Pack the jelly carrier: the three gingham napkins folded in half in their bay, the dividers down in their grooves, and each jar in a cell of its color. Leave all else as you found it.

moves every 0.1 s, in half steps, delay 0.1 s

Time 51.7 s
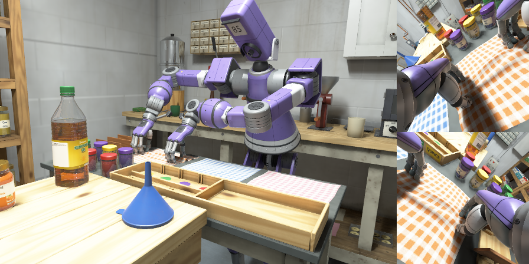C511 R437583552502600503450504414022t515529624i521564625m504567625r488561621e460501638 L474583528500600500564501577052t515487624i521420625m504420625r488420622e549535499

hold
Lt500493499m500501500r500504500
Lt501487498i500508499m500502500r500504500
Lt501482497i500511498m500504499r500504500
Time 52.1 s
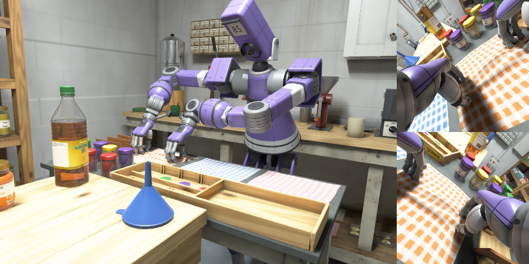C511 R437583552502600503450504414022t515529624i521564625m504567625r488561621e460501638 L474583528500600500564501577041t515479624i521422626m504424625r488426622e549535499

Li500512498m500505499r500504500
Lt500493499i500507499r500504500
Lt500501500i500502500m500504500r500505500
Lt499504502i500499501r500504500
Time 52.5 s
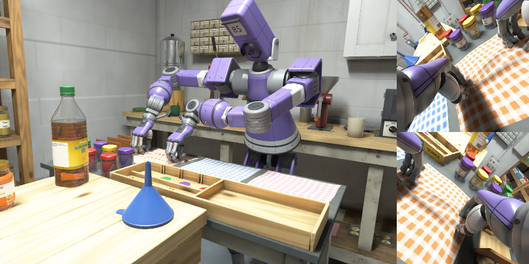C511 R437583552502600503450504414022t515529624i521564625m504567625r488561621e460501638 L474583528500600500564500577021t516467622i521434624m504428624r488431622e549535499

Lt499505502m500502501r500504500
Lt500504502
Lm500502501r500502500
Lt500502500m500502500
Lt500503500i500499500r500498500
Lt500505501i500498501m500501500r500495500
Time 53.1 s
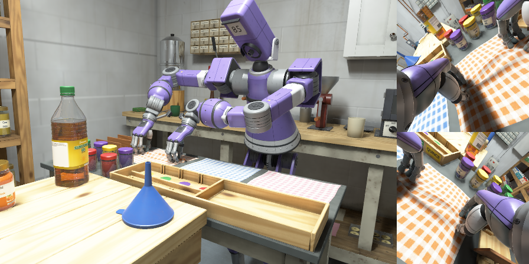C511 R437583552502600503450504414022t515529624i521564625m504567625r488561621e460501638 L474583528500600500564501577026t515472624i521433625m504429625r488435622e549535499

hold
Lr500496500
Lt500503500i500498500
hold
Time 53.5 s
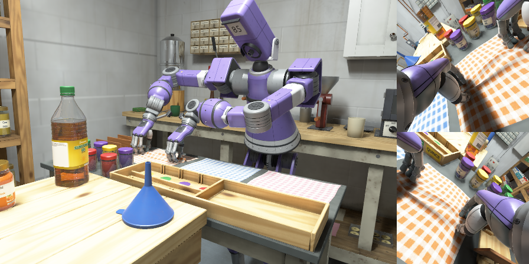C511 R437583552502600503450504414022t515529624i521564625m504567625r488561621e460501638 L474583528500600500564500577029t515474624i521431625m504430625r488429622e549535499

Lt499503500
Lt499503500
L500502502t500501500
L500492500t500501500
L500482500
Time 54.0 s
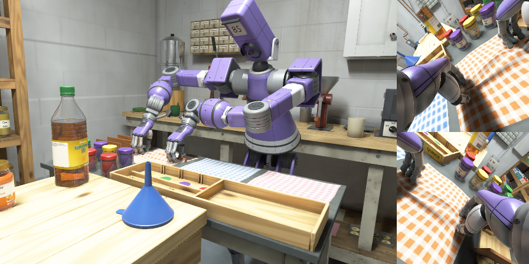C511 R437583552502600503450504414022t515529624i521564625m504567625r488561621e460501638 L474583528500600500564500577032t515477624i521430625m504430625r488429622e549535499

R500500500 L500484498t500499500
hold
hold
hold
L498498496t500506500i500494500m500494500r500494500
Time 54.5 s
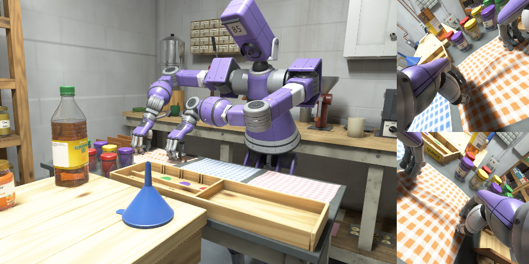C511 R437583552502600504450504414022t515529624i521564625m504567625r488561621e460501638 L474581528500600500564500577031t515476624i521430625m504430625r488429622e549534499

L495498494t500512500i500489500m500488500r500489500
L493498491i500489500m500488500r500489500
L493498489
L493498489
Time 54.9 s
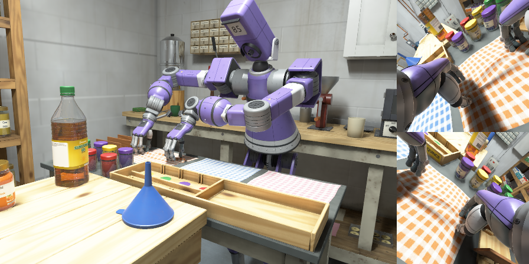C511 R437583552502600504450504414022t515529624i521564625m504567625r488561621e460501638 L473580526500600500564500577054t515488624i521418625m504418625r488418622e549534498

L493500491
hold
L498502498502502500500
L500504498
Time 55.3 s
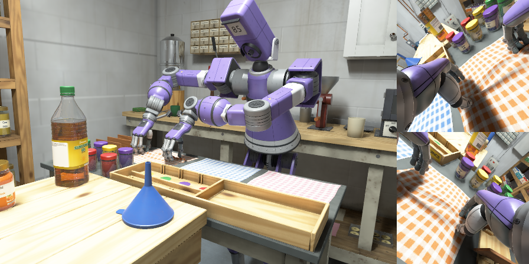C511 R437583552502600504450504414022t515529624i521564625m504567625r488561621e460501638 L472580525500600500565500576056t515488624i521418625m504418625r488417622e549533498

L500508498
L500512500
L500516502
L500514500
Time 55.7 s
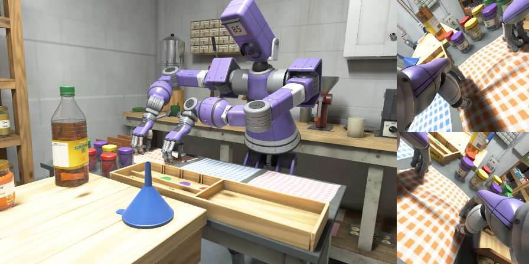C511 R437583552502600504450504414022t515529624i521564625m504567625r488561621e460501638 L472582525500600501565499576056t515488624i521418625m504418625r488417622e550534498

L500510500e498498500
hold
hold
L500506500500500498500
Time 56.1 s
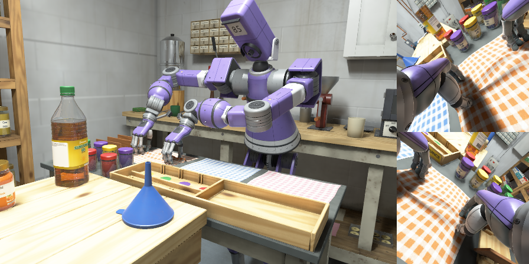C511 R438583552502600504450504414022t515529624i521565625m504567625r488561621e460501638 L472583525500600500565500576055t515488624i521418625m504418625r488417622e549534498

Rt500504499i500498499m500499500 Lt500494500i500505500m500505500r500505500
R500502500t501508499i500496499m500498500 L502506500
R500502502498500500500 L502506502i500505500r500505500
Lt500495500i500505500m500505500r500505500
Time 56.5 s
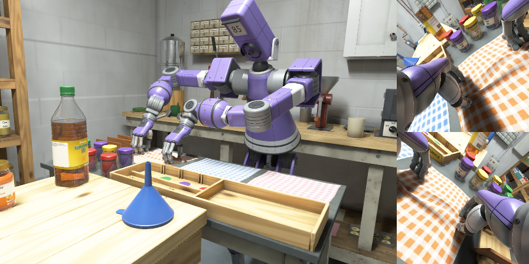C511 R438583552502600503450504414014t516535623i521562625m504565625r488561621e460501638 L472583525500600500565500576051t515486624i521420625m504421625r488422622e549534498

R500502502498500502500t500503500i500498500m500498500r500498500 Lt500495500r500505500
R500502502i500498500m500498500 L502506502i500505500m500504500r500505500
R500502502498500502500i500498500m500498500 L504506504t500495500m500504500r500505500
R500502502t500502499i500497499m500497499r500498500 Lm500504500r500505500
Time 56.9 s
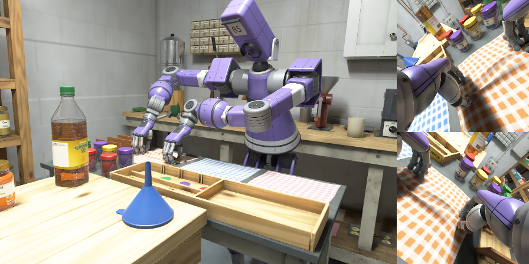C511 R438583552501600502450502414009t516538623i521560625m504564625r488559621e460500638 L472583525500600500565500576047t515484625i521420626m504425625r488428622e549534498

R502502502t500502499m500497500r500498500 Lt500495500i500501500m500504500r500505500
Rt500502499 Lt500495500m500505500r500505500
R500502500 Lt500494500r500505500
Lm500505500r500505500
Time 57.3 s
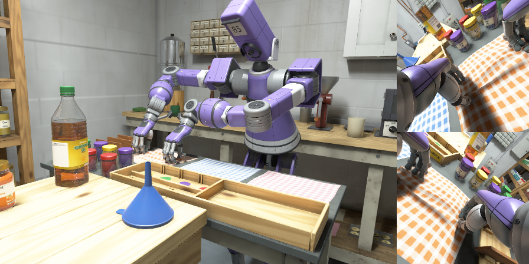C511 R438583552500600501450501413006t516539622i521558624m504561625r488558621e460500638 L472583525500600500565500576043t515482625i521420626m504427625r488434622e549534498

Lt500493500m500501500r500505500
Lr500505500
Rt500501500 Lt500493499m500499500r500505500
Lt501495499r500505500
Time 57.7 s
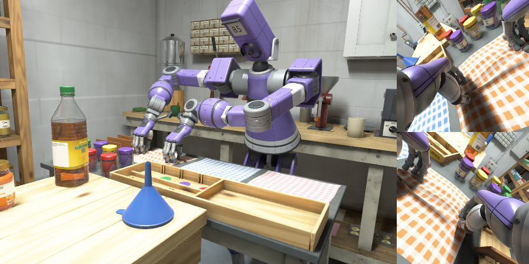C511 R438583552500600501450501413005t516539622i521558624m504561625r488558621e460500638 L472583526500600500565500576040t514479625i521421626m504427625r488440622e549534499

Ri500498500 Lt501493499i500503500m500502500r500490500
Rr500499500 Lt501489498i500505500m500503500
Rm500499500 Li500505499
Rt500502500 Lt501492498i500506499m500503499r500497500
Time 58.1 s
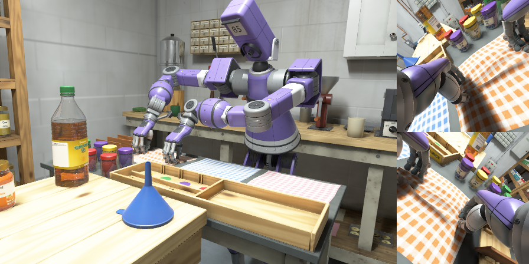C511 R438583552500600501450501413005t516539622i521558624m504561625r488557621e460500638 L472583525500600500565500576029t515470623i521422625m504429625r488431622e549534498

Lt500496499m500503499r500501500
Ri499498500m500499500r500499500 Li500503500m500504500
Rm500498500 Lt500498500m500503500
hold
Rt500503499i500497499r500499500 Lt500498500i500503500m500503500r500501500
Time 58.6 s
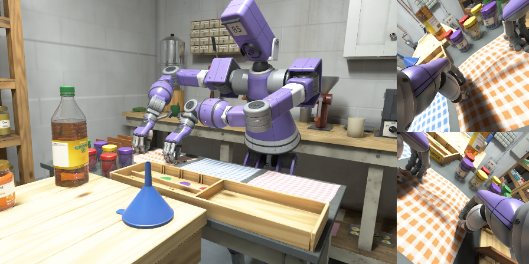C511 R438583552501600501450501413004t515540623i520558625m504559625r488556621e460500638 L472583525500600500565500576022t516466623i521426625m504430625r488432622e549534498

Rm500499500 Lr500502500
Lm500503500
Lt500498500i500503500m500504500
hold
Li500503500r500501500
Lt500498499i500503499m500504499r500502500
Li500503499
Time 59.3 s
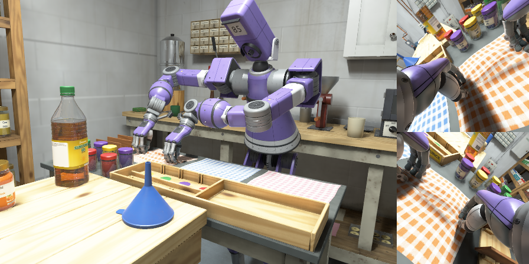C511 R438583552501600501450501413003t515540623i521557625m504559625r488555621e460500638 L472583525500600500565500576017t516463623i521429625m504433625r488434622e549534498

Rr499499500
Li500503500
Lm500501500
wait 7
Rt501508497i500494498m500498499 Lt500495499i500505499m500502500
Rt502514495i500491497m500496499 Lt501490497i499509498m500504499
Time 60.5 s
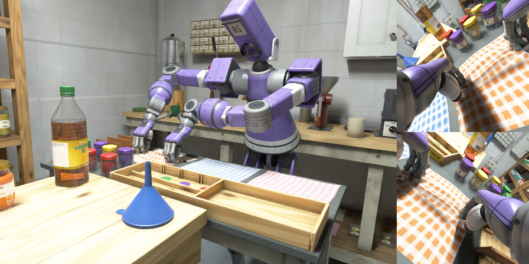C511 R438583552501600501450501413003t515540622i521557625m504559625r487554621e460500638 L472583525500600500565500576014t516462622i521430625m504436624r488435622e549534498

Ri499490497 Lt501489496r500501500
Rm500497499 Lt501492497i500508499m500504499r500502500
Rt502513495
Ri500489496m500496498r500499500 Lt500497499r500502500
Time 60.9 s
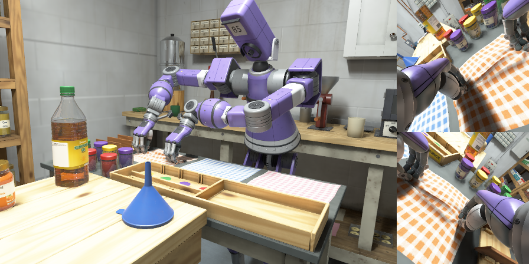C511 R438583552501600501450501413000t515542622i520557625m504557624r487554621e460500638 L472583525500600500565500576000t517452619i521437623m504439624r488437622e549534498

Rt502514494 Lt500496499i500504499m500503500r500502500
Lt500495499
Rt501512495r501498499 Li500505499m500503500r500502500
Rr501498499 Lt500495498m500503499
